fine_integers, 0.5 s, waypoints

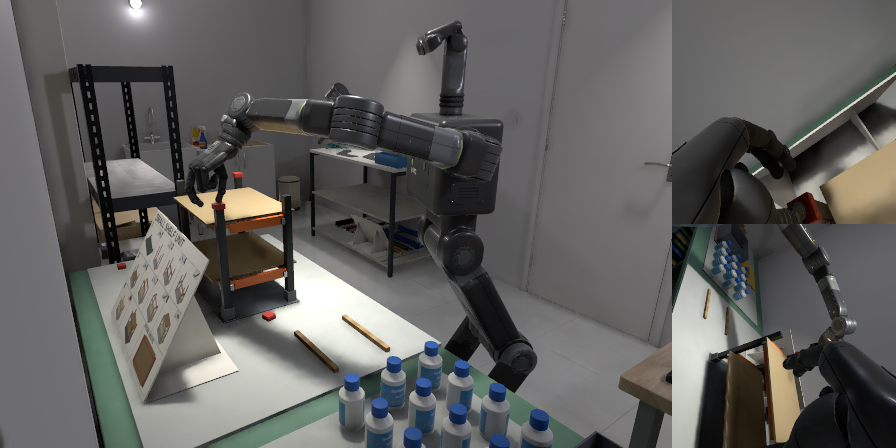R 300 -374 409, 46 30 -84, -6 95 30, 96, tips 15 -12 123, 23 106 124, 7 106 125, -10 40 66, -21 39 59. L 625 145 334, 0 0 -100, -90 -43 0, 30, tips 15 -25 124, 24 -70 125, 6 -70 125, -10 -40 66, -21 -39 59. Base. Camera 463 1211 598, -12 -95 -30, -99 13 0
30022,-37414,40924,144,26202,4257,9600,1479,-1239,12286,2336,10574,12429,658,10613,12513,-1005,4022,6575,-2120,3866,5932,62488,14460,33374,26544,-16794,-3,3030,1485,-2492,12370,2394,-7001,12535,624,-7042,12544,-980,-4037,6577,-2137,-3897,5929,0,0,0

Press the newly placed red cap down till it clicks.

30370,-37354,40865,147,26227,4262,9600,1558,-1237,12280,2330,10575,12440,663,10631,12510,-1013,4026,6592,-2098,3856,5915,62209,14296,33766,26603,-16825,-120,3324,1588,-2196,12469,2390,-6979,12530,621,-7048,12541,-981,-4035,6584,-2051,-3906,5871,9,0,0
